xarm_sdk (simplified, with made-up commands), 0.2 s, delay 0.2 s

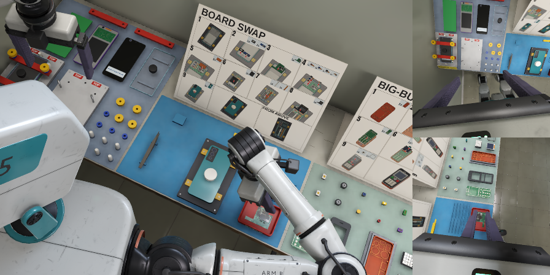R 279 -445 987, -10 -41 -91, -97 24 0, 24. L 428 105 1168, 0 0 -100, 0 -100 0, 128. Base. Camera -85 -278 2031, 43 2 -90, 20 -98 7
right.set_servo_cartesian([278.8, -445.0, 986.9, -179.9, -24.9, -103.8])
right.set_gripper_position(157)
left.set_servo_cartesian([427.7, 105.4, 1167.8, 180.0, 0.0, 0.0])
left.set_gripper_position(850)
base.move(0.0, 0.0, 0.0)

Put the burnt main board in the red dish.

finish()
